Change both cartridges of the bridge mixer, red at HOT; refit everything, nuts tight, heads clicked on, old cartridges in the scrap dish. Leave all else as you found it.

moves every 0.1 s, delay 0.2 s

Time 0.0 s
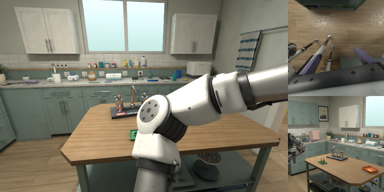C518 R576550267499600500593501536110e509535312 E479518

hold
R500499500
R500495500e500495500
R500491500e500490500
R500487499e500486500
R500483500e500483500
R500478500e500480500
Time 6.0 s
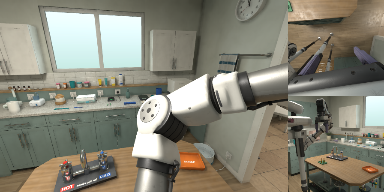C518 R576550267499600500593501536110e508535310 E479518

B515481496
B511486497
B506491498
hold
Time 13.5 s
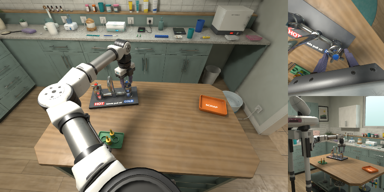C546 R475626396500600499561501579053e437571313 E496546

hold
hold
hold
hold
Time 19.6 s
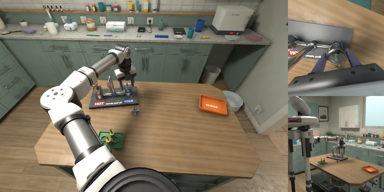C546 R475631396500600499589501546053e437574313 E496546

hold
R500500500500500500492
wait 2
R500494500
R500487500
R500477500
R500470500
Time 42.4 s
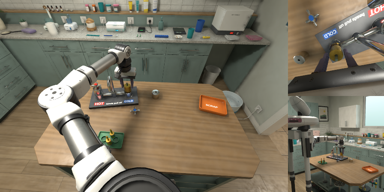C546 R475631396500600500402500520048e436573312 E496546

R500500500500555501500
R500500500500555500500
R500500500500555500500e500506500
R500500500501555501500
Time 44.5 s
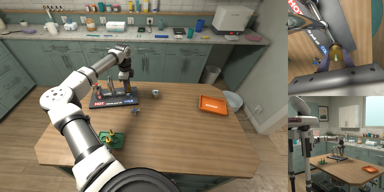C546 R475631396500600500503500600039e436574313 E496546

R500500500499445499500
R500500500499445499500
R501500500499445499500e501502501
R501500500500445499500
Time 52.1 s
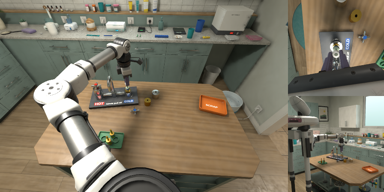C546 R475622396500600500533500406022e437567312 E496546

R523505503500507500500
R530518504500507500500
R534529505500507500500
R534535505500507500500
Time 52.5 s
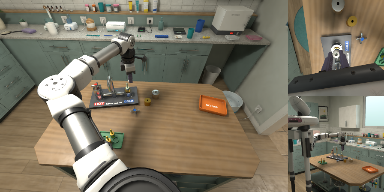C546 R482620397500600500525500403022e440565314 E496546

R532539504500507499500
R528541504500507499500
R521541503500507500500
R514538502501506500500
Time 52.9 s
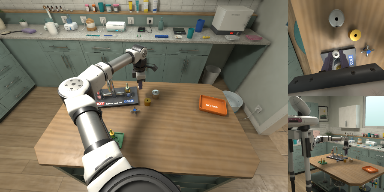C546 R496635398500600500515500401022e446572320 E496546

R507530501
R502522500500501500514
R500512500
hold
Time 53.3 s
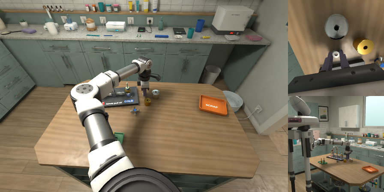C546 R501650399500600501508501400022e451580323 E496546

hold
hold
hold
hold
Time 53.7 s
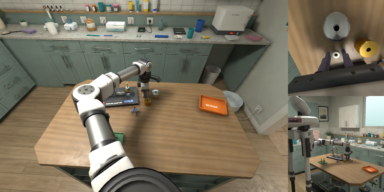C546 R501652399499600500508500400036e451581324 E496546

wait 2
R500492500
R499483500500500500490
R495473499
R489467498
R481464497
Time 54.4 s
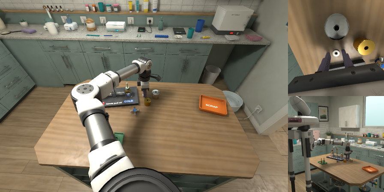C546 R501649399500600500508500400036e451579323 E496546

R474464496
R469466496e483486486
R467469496e483489485
R467474496
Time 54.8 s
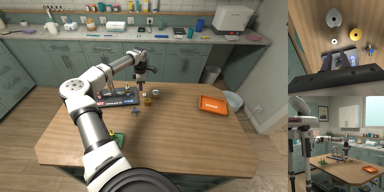C546 R494634398500600500508500400026e446572320 E496546

R470479496
R476486497
R482494498
R490508499
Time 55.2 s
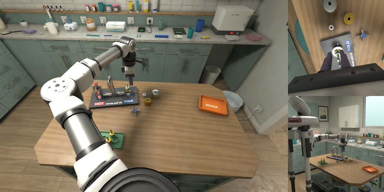C546 R480622396500600500508500400026e439567314 E496546

R497521499
R500524500
R500518500
R500509500
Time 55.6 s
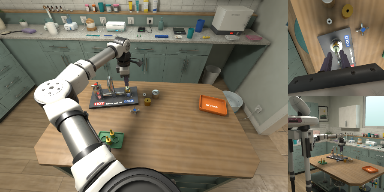C546 R475624396500600500508500400026e437568312 E496546

R501503500
hold
R500500500501500500474
hold
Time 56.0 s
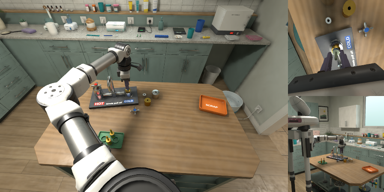C546 R475629396500600500508500400026e437570312 E496546

R500500500500500500500
hold
hold
hold
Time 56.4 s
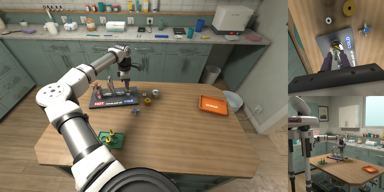C546 R475629396500600501508501400025e436570312 E496546

hold
hold
R500492500
R499484500
R500474500
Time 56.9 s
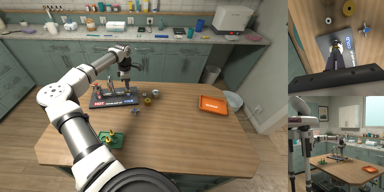C546 R475630396500600500508500400007e437570312 E496546

R502470500
R511470498500502501500
R523479495500503500500
R539491493500503500500
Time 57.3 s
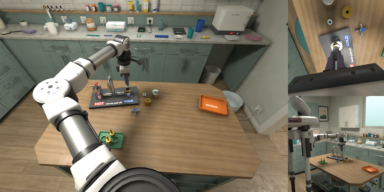C546 R476619396500600501508501400007e437566312 E496546

R549498491500502500500
R555500490500502500500
R556500490499503500500
R556502490499503500500
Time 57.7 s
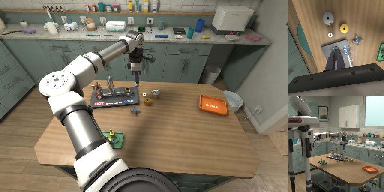C546 R493615392499600501504501400007e441562315 E496546

R555504490500503499500e524504517
R555504489500503499500
R555505490500502500500
R556505490500502500500
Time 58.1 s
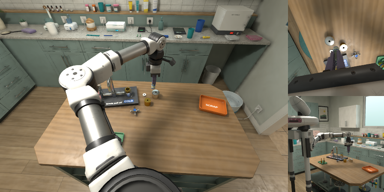C546 R518617388500600500499500400007e451562322 E496546

R555505490500503500500
R555506490500503499500
R555506491500503499500
R555507491500503500500
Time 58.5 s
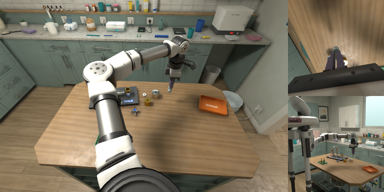C546 R541619383499600500495500400007e465563329 E496546

R555507490500503500500
R555507490500502500500
R555507490500502500500
R555508490500503500500e546509503
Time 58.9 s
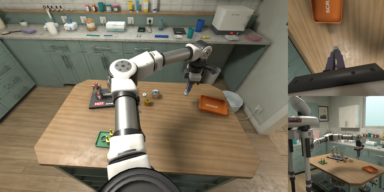C546 R565622379500600500491500400007e483564334 E496546

R555508490501503499500
R555508491501503499500
R554508491500503500500
R550508491500502500500
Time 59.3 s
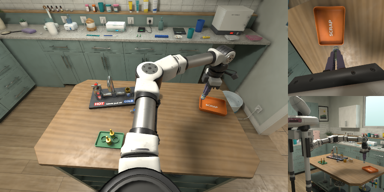C546 R589625374500600500487500401007e503567336 E496546

R544507492500502500500
R532505495501503500500
R520503497501503500500
R509501499
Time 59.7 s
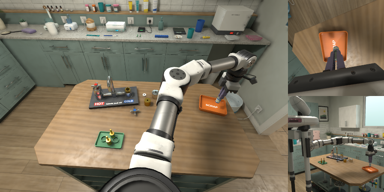C546 R610629370499600500484500401007e525570332 E496546

R503500499
hold
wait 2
R499506501
R498514501
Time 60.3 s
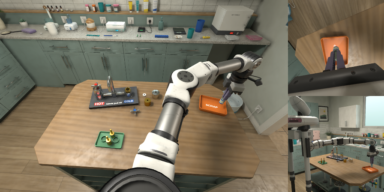C546 R613629370499600501482501402007e531571330 E496546

R498523502
R498527502
R498523502
R498515502500500499500
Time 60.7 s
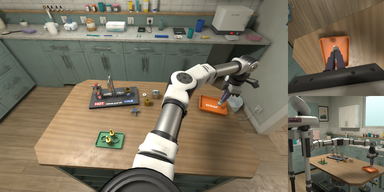C546 R613635370499600501482501402007e531574330 E496546

R499508501
hold
hold
R500502500
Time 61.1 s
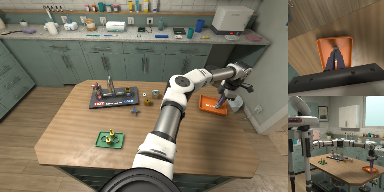C546 R612642371500600501482501402007e530577331 E496546

R500501500500500500517
hold
hold
hold
hold
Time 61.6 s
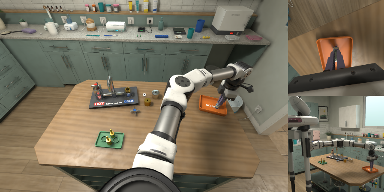C546 R612642371500600501482501402011e530577331 E496546

hold
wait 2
R500493500
R500486500
R500478500
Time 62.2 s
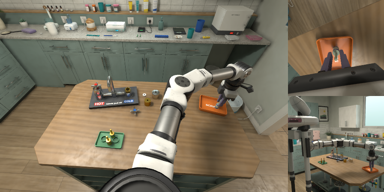C546 R612642371500600501482501402024e530577331 E496546

R498473499500501501503
R489471497500505501500
R478474493500509500500
R465480489500511499500
